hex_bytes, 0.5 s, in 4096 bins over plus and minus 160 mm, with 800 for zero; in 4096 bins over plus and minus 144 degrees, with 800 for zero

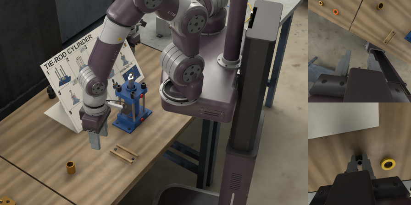R -111 1295 1739, 0 100 -1, -81 0 58, 16. L -161 1018 955, 0 100 0, 29 0 96, 46. Base. Camera 1321, 0 67 74, 100 0 0

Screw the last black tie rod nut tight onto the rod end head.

8337D11E68028007EBFFF80080080080080080082A800800800
